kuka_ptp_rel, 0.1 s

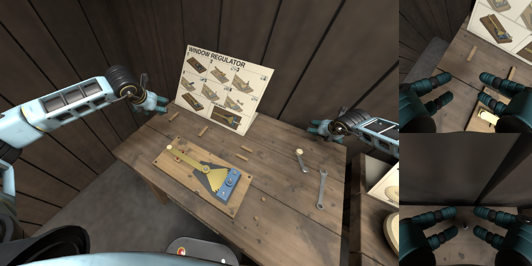R joints 87 54 -113 69 -113 41 -35, 646 -452 837, 52 -22 -83, -38 -92 1, 23, tips 19 -20 109, 19 19 109, -19 20 109, -19 -20 109. L joints 69 63 -70 109 -118 72 -39, 562 266 945, 49 -4 -87, 6 -100 8, 40, tips 19 28 112, 19 -28 112, -19 -28 112, -19 28 112. Torso joints 674. Base. Camera 130 12 1369, 62 11 -77, 17 -99 0

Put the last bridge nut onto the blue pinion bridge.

R: PTP_REL {A1 -0.03, A2 -0.03, A3 0.03, A4 -0.07, A5 0.04, A6 -0.01, A7 -0.05}
R: GRIP(22.7)
L: GRIP(40.1)
